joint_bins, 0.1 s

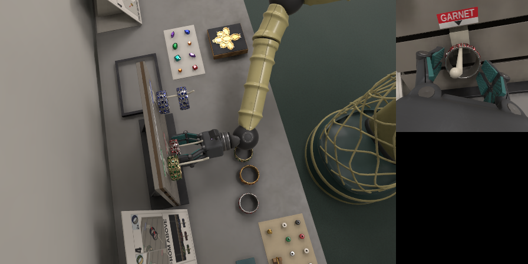R joints 58 36 93 85 -33 66 134, 978 -216 89, 97 -23 0, -20 -88 -42, 82. Torso joints 780. Base. Camera 994 88 1063, -10 -32 -94, -91 41 -4

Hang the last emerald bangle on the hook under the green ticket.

128 131 128 134 133 128 125 186 128 128 128 128
